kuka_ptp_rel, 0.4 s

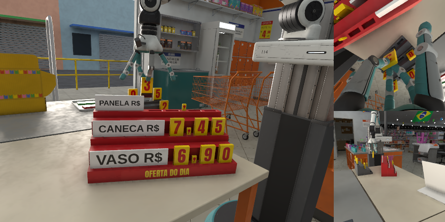R joints 23 41 94 0 45 77, 594 -223 259, 0 -1 -100, -16 -99 0, 7, tips 0 -12 146, 97 -31 142, 6 10 146, -6 10 146, -93 -30 143. Torso joints 857. Base. Camera 924 474 338, -50 -82 -26, -86 51 6

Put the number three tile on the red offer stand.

PTP_REL {A1 -8.25, A2 -3.08, A3 3.13, A4 -0.31, A5 -0.02, A6 15.12}
GRIP(11.5)
SET_little({little_x 1.0, little_y 0.3, little_z 0.6})
